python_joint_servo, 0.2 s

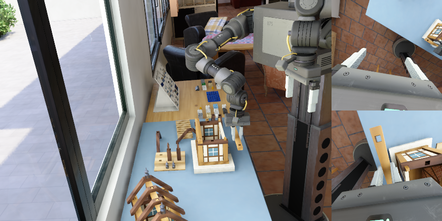R joints 76 -1 -113 104 -71 -20 -46, 358 -15 181, 1 1 -100, 87 -49 1, 21. L joints 143 51 -133 115 -78 29 131, 442 400 540, 0 0 -100, -26 -97 0, 110. Torso joints 926. Base. Camera 1201 1052 978, -38 -82 -42, -89 45 -10
right.servo_j([1.318, -0.021, -1.979, 1.815, -1.233, -0.354, -0.799])
right.gripper.move(0.021)
left.servo_j([2.494, 0.886, -2.317, 2.016, -1.366, 0.498, 2.278])
left.gripper.move(0.110)
torso.move(0.926)
base.move(0.000, 0.000, 0.000)

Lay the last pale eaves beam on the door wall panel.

right.servo_j([1.438, 0.070, -2.013, 1.993, -1.198, -0.307, -0.741])
right.gripper.move(0.000)
left.servo_j([2.493, 0.886, -2.317, 2.017, -1.365, 0.496, 2.280])
